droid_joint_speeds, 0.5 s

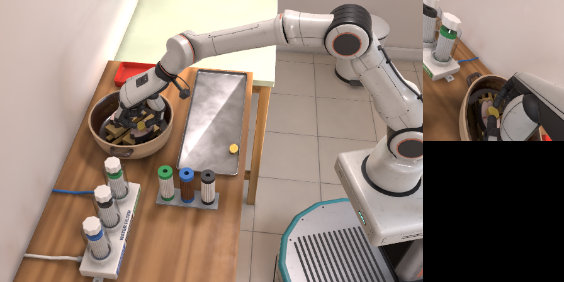R joints 25 33 80 17 38 -52, 764 -254 66, 3 -1 -100, 100 -3 3, 8, tips 24 46 155, 25 89 156, 9 62 101, -14 58 90, -30 56 81. Torso joints 443. Base. Camera 748 704 1048, -14 -65 -74, -98 19 1

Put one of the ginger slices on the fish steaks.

[0.00, 0.01, 0.01, 0.02, -0.03, -0.02, 0.87, 0.000, -0.018, 0.001, -0.002, 0.013, 0.001, 0.002, -0.001, 0.008, 0.000, 0.000, 0.006, 0.000, -0.002, 0.007, 0.000, 0.000, 0.000, 0.000]
